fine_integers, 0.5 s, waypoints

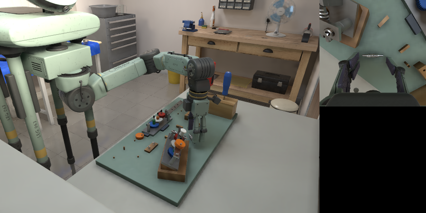R 676 146 902, 0 0 -100, -72 69 0, 71. Base. Camera 941 -519 1384, -47 75 -47, 84 54 1
67596,14650,90178,12276,-28911,61,7146,0,0,0

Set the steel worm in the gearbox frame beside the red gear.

67457,14537,88518,12407,-28843,58,7145,-4,-3,0
